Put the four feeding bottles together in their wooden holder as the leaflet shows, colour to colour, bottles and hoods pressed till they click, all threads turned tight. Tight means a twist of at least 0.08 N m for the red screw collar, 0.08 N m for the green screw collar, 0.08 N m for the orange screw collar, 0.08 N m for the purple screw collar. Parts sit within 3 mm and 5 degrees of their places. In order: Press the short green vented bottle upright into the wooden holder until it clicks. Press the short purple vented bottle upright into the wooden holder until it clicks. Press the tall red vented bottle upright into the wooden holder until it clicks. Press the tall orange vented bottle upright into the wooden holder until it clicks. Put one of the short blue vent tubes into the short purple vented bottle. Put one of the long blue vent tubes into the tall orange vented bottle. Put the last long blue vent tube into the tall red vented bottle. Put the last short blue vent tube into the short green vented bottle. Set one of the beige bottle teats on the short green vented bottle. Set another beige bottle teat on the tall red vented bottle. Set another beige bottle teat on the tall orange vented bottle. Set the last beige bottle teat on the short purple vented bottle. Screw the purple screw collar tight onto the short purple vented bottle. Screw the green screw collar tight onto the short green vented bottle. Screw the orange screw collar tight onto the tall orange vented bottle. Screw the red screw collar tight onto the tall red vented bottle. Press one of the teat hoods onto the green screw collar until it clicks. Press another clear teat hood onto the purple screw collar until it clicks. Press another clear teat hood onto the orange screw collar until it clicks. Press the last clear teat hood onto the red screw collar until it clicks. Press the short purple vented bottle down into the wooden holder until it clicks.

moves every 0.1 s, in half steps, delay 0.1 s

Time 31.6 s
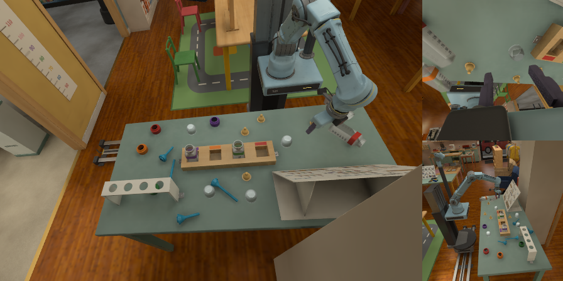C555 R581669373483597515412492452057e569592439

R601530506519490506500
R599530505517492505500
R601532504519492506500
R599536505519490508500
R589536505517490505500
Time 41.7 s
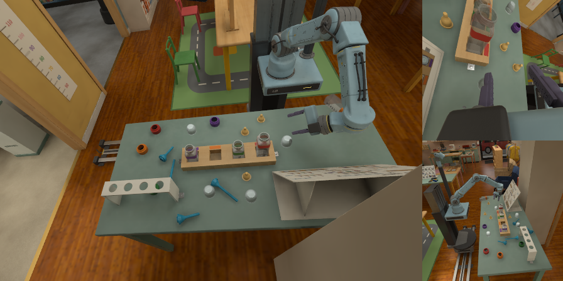C555 R557669371421555526478434571057e594604431

R591518546559486471500
R591518546557486468500
R591518544556486466500
R591518546554486464500
R593520547554486462500
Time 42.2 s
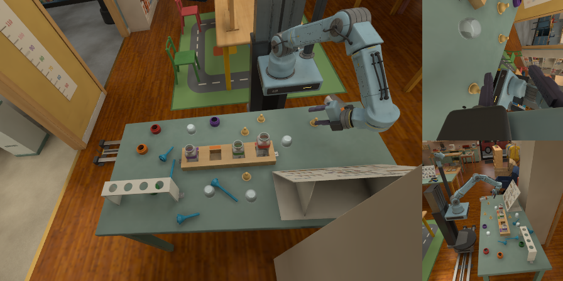C555 R582674384432557547448418524057e602608431

R593518547551484459500
R589518546547486456500
R589518546548486454500
R591518544546486454500e510522490
R591518544542486451500
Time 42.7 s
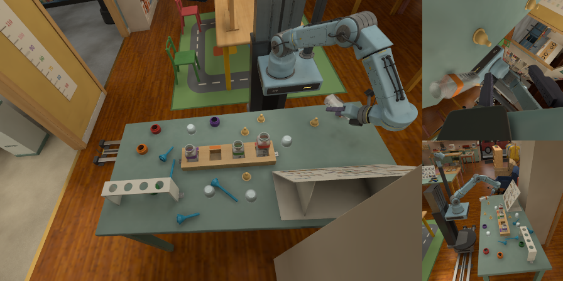C555 R605679396446555563421441484057e607611431

R589518544541488449500
R588518542536490450500
R573516535529492457500
R554510527521494465500
R526506513510496482500
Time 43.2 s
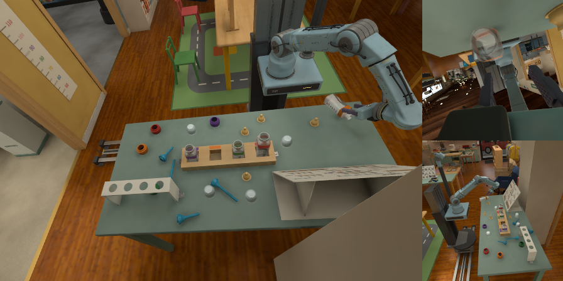C555 R630684408463551578408494461057e610618427

hold
hold
hold
hold
R491530516
R484558531500502502500
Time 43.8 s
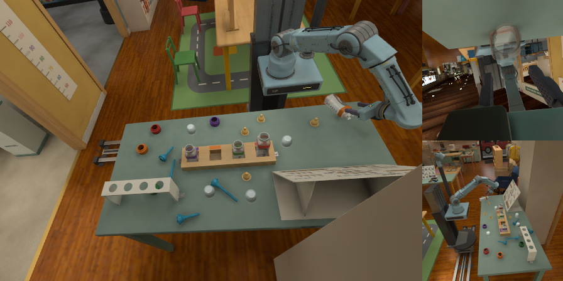C555 R632685409465551579409500460057e610618427

R484560531
R486544522
R489528514
R493514505
R496506501
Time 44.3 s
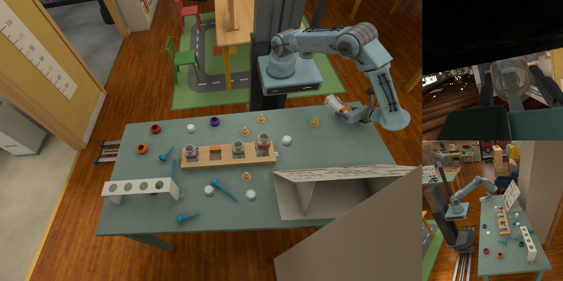C555 R628697416465550579408499460057e610619427

R498502500
hold
R500500500500500500484
R500500500
hold
hold
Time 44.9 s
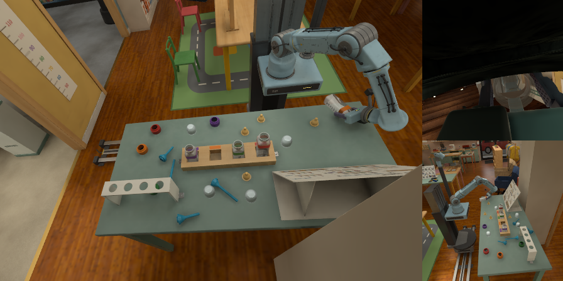C555 R628698416465550579408499460048e610620427

hold
hold
hold
R500500500500500500490
hold
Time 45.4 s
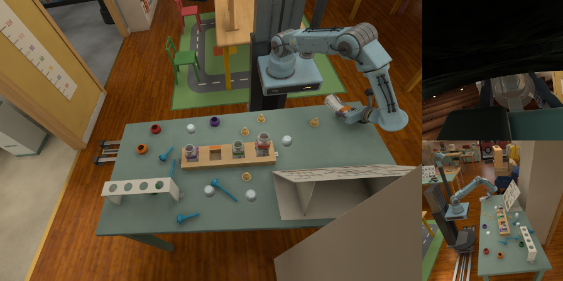C555 R628698416465550579408499460047e610620427

hold
hold
hold
R495478505498500500500
R486456509494500499500
R460444515484502497500
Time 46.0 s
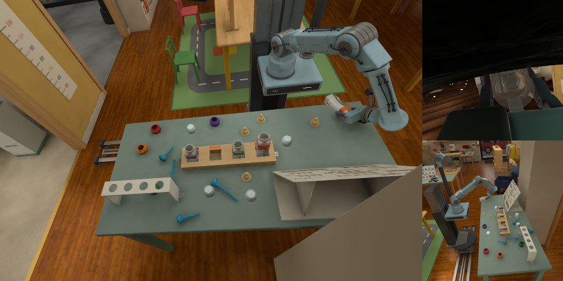C555 R627697416465551579408499460047e609618427

R436444514476504495500
R417446506473506495500
R411454497473506495500
R407460488474506495500
R403460483474504495500
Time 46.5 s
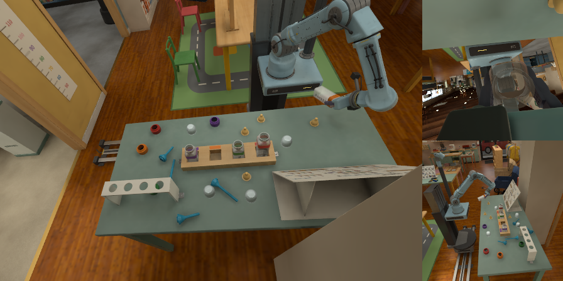C555 R607681418472569566406495465047e593592442

R403464477473504495500
R405468475473506495500
R403470473473506495500
R403472473473504495500
R404472471473504495500
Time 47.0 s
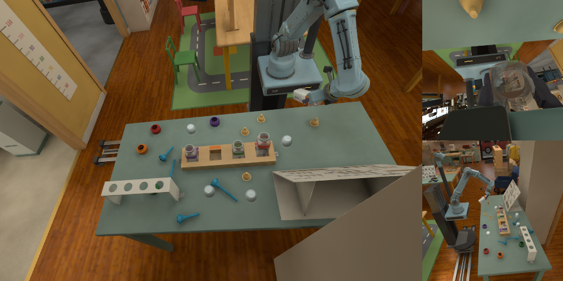C555 R582672412478584549405492471047e581582452

R402472468473506495500
R405476467474506495500
R401476464473506495500
R405478463473506495500
R405480463473506495500
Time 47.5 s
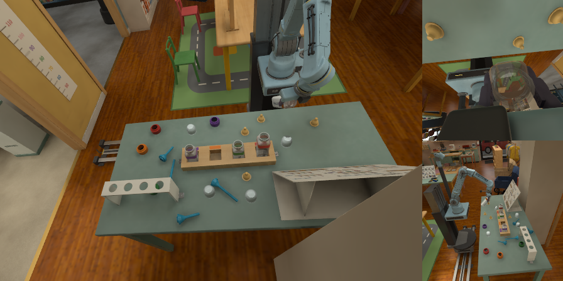C555 R555665403485595527403491478047e569576460

R403482463473504495500
R404482461473504495500
R404484459473506495500
R405486457473506495500
R401488454473506495500
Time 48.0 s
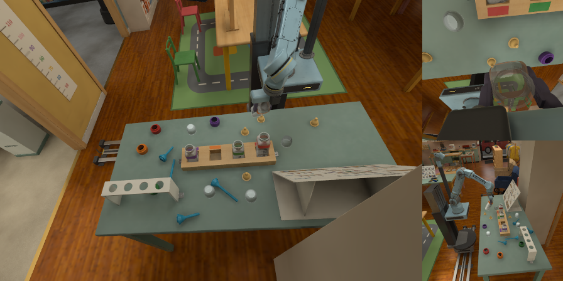C555 R526660391492600500401492485047e555577462

R401490454473506495500
R406494451473506495500
R408498449473506495500
R407504445473506495500
R411512444473506495500
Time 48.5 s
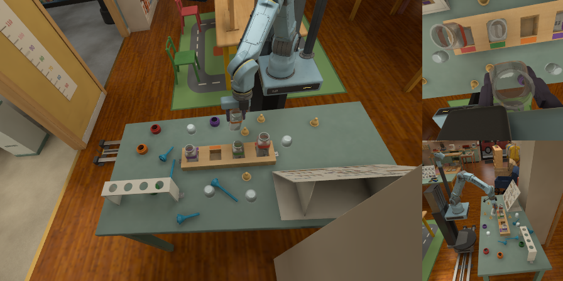C555 R499658378497597474400495492047e539584457

R418524439473506495500
R429534437473504493500
R454538444477504493500
R478536459482504497500
R494522476
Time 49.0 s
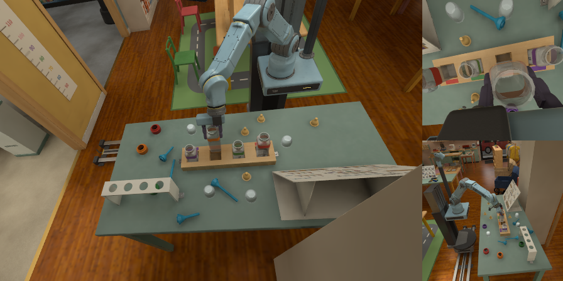C555 R480666363500588453400499497047e524597451

R500508492
hold
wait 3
R502500500
hold
hold
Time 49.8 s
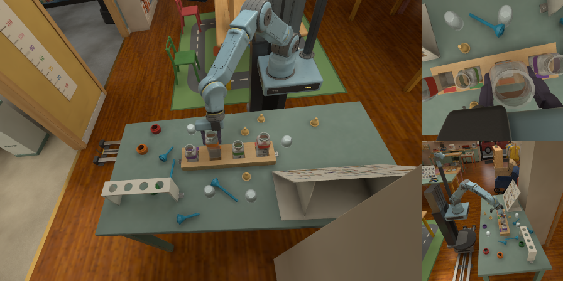C555 R480668361500587451400499498047e524597451

hold
R500510502
R499518504498500500500
R500522502
R500520500
R502524500
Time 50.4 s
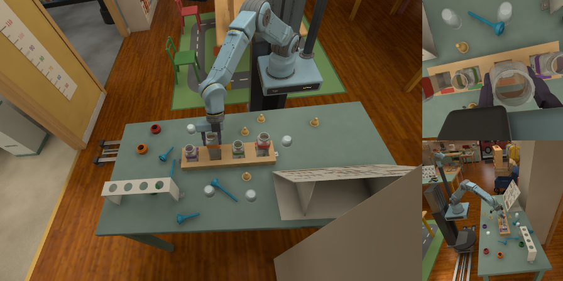C555 R480671362501587450400499498047e522598451

R500528500
R502528500
R500526500
R502522502502500498500
R502524500503500495500
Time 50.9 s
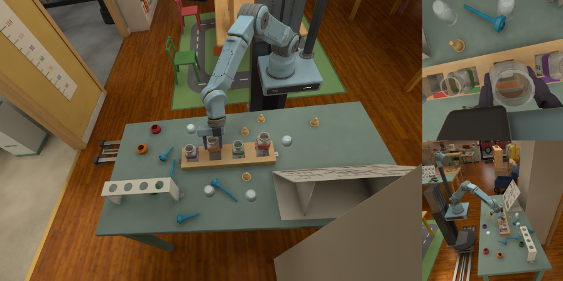C555 R480678362500587450400499498047e521600450

R504532501504500493500
R504540501506500491500
R504542501
hold
hold
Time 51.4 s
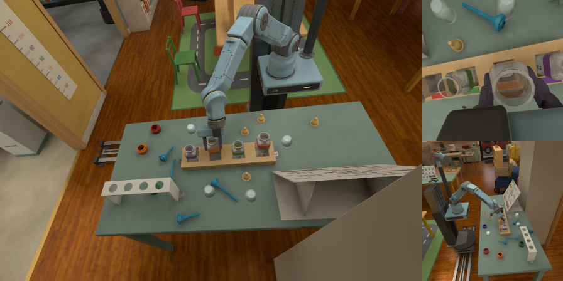C555 R480678362501587450400499498047e520601449

R504524501503500495500
R502508500500500498500
R502500500
R500494500500500500500
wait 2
R502498500
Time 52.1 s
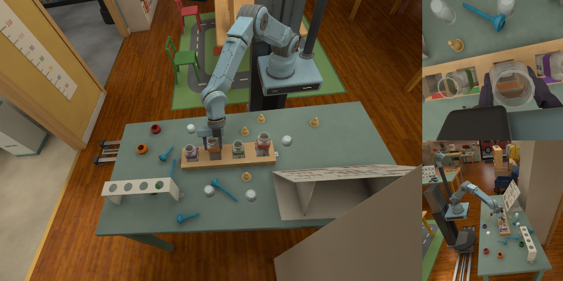C555 R480678362501587450400499498047e521601450

R502502500
hold
R502502500500500500510
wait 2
R498502500
hold
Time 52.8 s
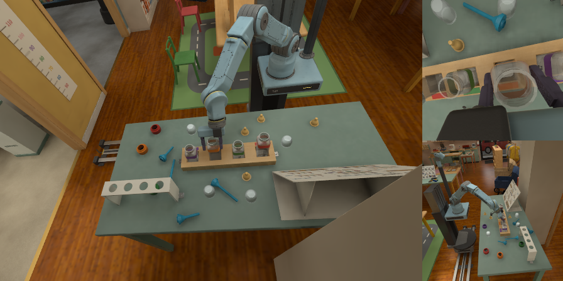C555 R480679362501587450400499497057e521601450

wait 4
R498500502
hold
hold
R503482505
R506464511
R507450518
R502452523
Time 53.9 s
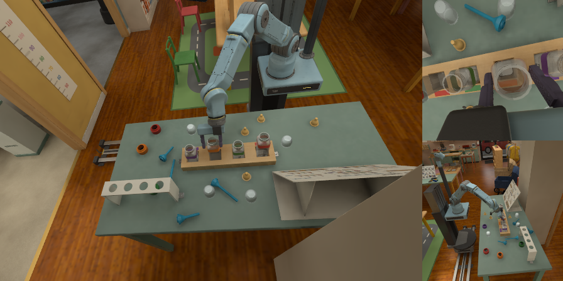C555 R481673364500587450400499498057e523597452

R499468538
R500488553
R500504551
R500510541
R499510524
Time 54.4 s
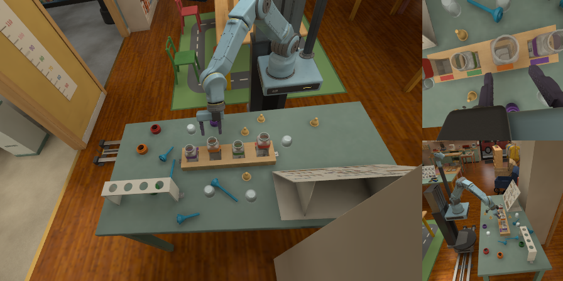C555 R481668375500587450400499498057e523589462

R500504508
hold
hold
B500499500
B500495500
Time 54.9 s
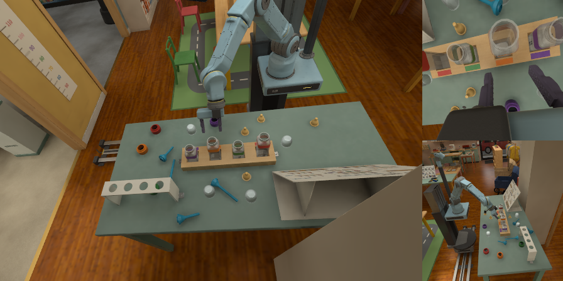C555 R481669377501587450400499498057e523589462

B500487500
B500477500
B500467500
B500459500
B500453500
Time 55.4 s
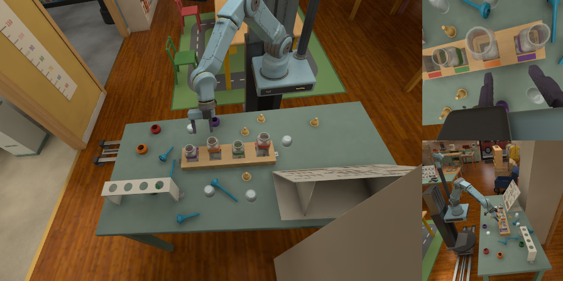C555 R469669377500587450400499498057e514589462

B500447500
B499442500
B499437500
B501435500
B501434500
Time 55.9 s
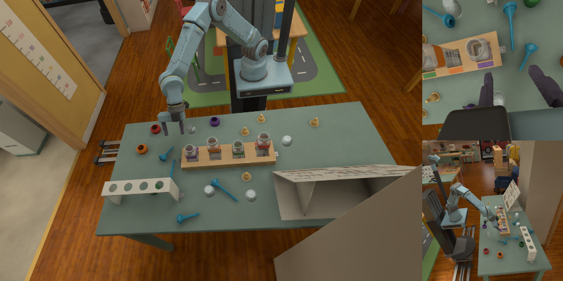C555 R434669376501587450400499498057e476589461

B499436500
B499438500
B500440500
B500444501
B500450501
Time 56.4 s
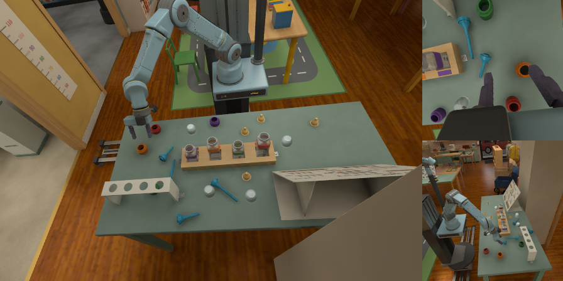C555 R400669376501587450400499497057e443589461

B500457500
B500465500
B500473500
B500483500
B500492500
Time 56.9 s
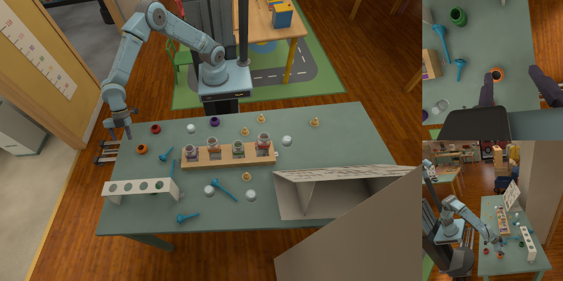C555 R382669375501587450400499497057e425589461

hold
hold
hold
hold
R511506496509504498490
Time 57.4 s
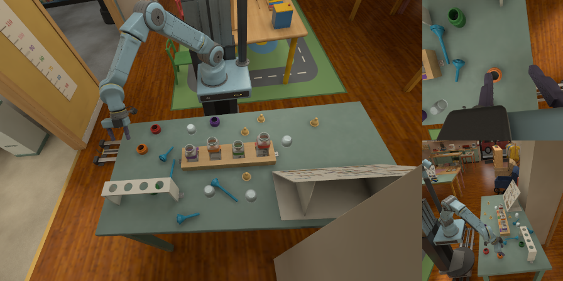C555 R382669375501587450400499497057e424589461

R524514491517510495500
R538522483525516495500
R545526480532518492500
R551530478536520491500
R553530478536522491500
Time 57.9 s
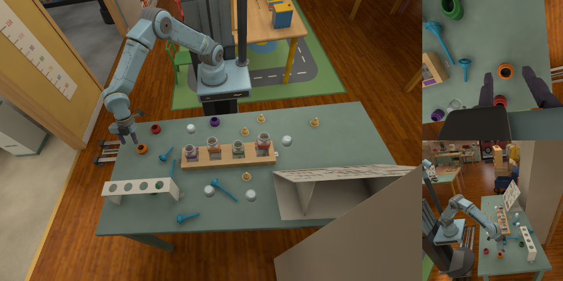C555 R391674372501595470401504510047e432592450

R555528478536522491500
R553528478538520491500
R553528478536520491500
R556530476536522491500
R553528478536522491500
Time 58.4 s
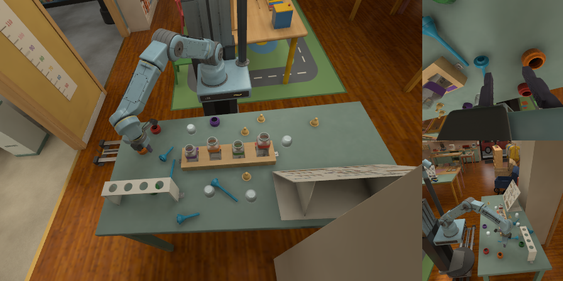C555 R407683365507599507406504535047e442608429

R551526481534520490500
R542522484528516491500
R529516489520512494500
R517508495511506496500
R506502499
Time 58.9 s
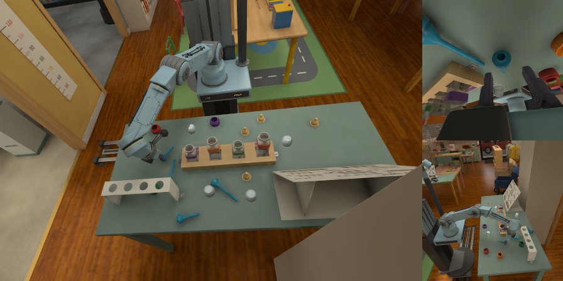C555 R417688361515595528412500548047e444623420

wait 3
R500500500
hold
R502500498
hold
hold
